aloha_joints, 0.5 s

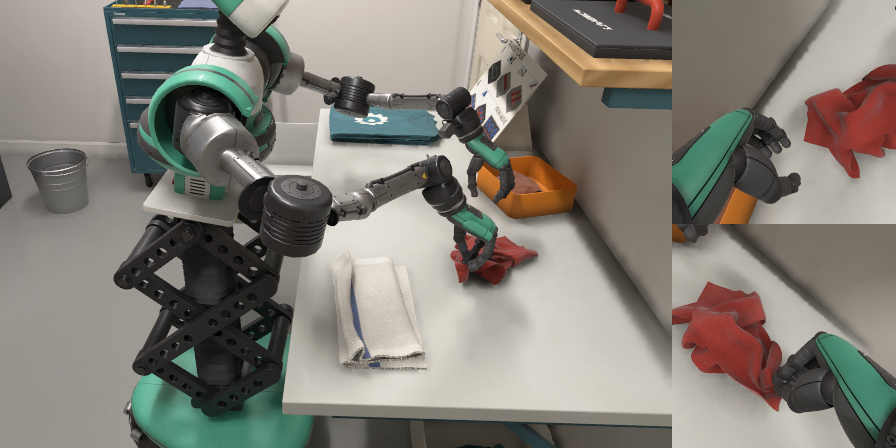R joints 86 55 -88 108 49 -63 61, 558 -175 861, -1 1 -100, 100 4 -1, 0, tips 14 42 123, 21 50 125, 2 47 124, -13 46 122, -28 49 109. L joints 70 26 -58 87 45 -72 28, 618 42 895, 0 0 -100, -92 38 -1, 35, tips 15 -22 124, 21 -72 125, 4 -72 125, -13 -73 122, -28 -75 109. Torso joints 220. Base. Camera 340 -1173 1520, -5 86 -51, 100 7 2
[1.215, 0.448, -1.009, 1.518, 0.783, -1.257, 0.487, 0.36, 0.015, -0.022, 0.124, 0.021, -0.072, 0.125, 0.004, -0.072, 0.125, -0.013, -0.073, 0.122, -0.028, -0.075, 0.109, 1.506, 0.953, -1.544, 1.892, 0.857, -1.107, 1.071, 0.00, 0.014, 0.042, 0.123, 0.021, 0.050, 0.125, 0.002, 0.047, 0.124, -0.013, 0.046, 0.122, -0.028, 0.049, 0.109, 0.220, 0.000, 0.000, 0.000]

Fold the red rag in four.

[1.254, 0.226, -1.047, 1.181, 0.769, -1.084, 0.341, 0.36, 0.015, -0.022, 0.124, 0.021, -0.071, 0.125, 0.004, -0.072, 0.125, -0.013, -0.072, 0.122, -0.028, -0.075, 0.109, 1.506, 0.952, -1.544, 1.893, 0.856, -1.109, 1.073, 0.00, 0.022, 0.081, 0.099, 0.018, 0.025, 0.112, 0.005, 0.039, 0.119, -0.013, 0.046, 0.122, -0.028, 0.049, 0.109, 0.220, 0.000, 0.000, 0.000]
